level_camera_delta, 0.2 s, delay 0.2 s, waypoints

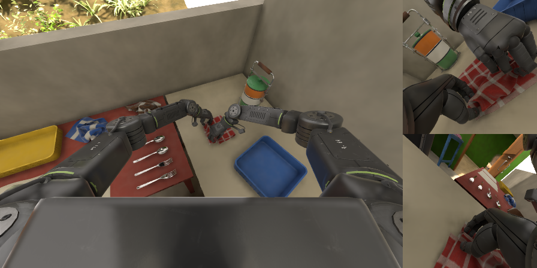R 78 656 345, 0 100 0, -94 0 -34, 17, tips 13 24 105, 20 54 105, 5 54 105, -8 34 54, -18 33 50. L 29 655 449, 1 100 1, -93 1 -37, 17, tips 12 -24 104, 20 -54 105, 5 -54 105, -8 -34 55, -18 -33 49. Base. Head 0 60. Camera 1472, 0 87 50, 100 0 0

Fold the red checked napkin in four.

R494500497500499501512t500493500i500507500m500507500r500500500l500500499 L494500497500500500513t501507500i500493500m500493500r500500500l500500501 B500500500 E501500
